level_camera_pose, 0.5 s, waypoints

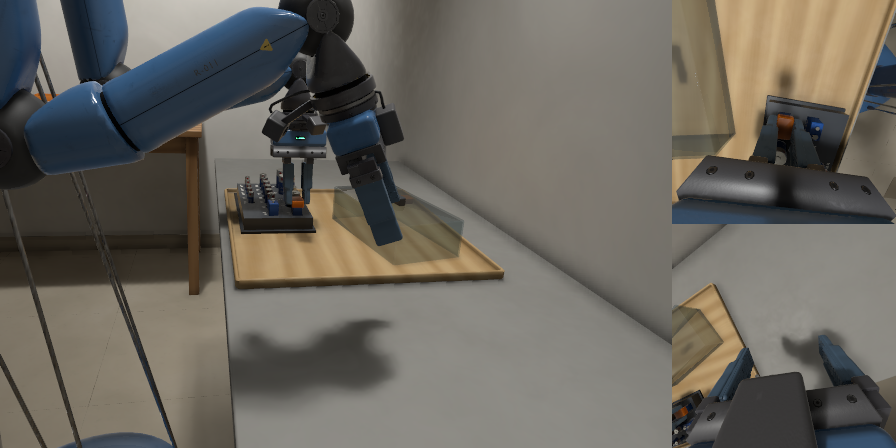R 70 182 590, 41 91 8, -7 12 -99, 94. L -53 276 952, 3 99 -14, -98 0 -22, 21. Base. Camera 1121, 2 32 95, 100 -7 0
R517546398541591508493512401094 L487569488503599486402500478021 B500500500

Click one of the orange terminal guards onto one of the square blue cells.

R518546398541591508493512401094 L487572488503599486402500478000
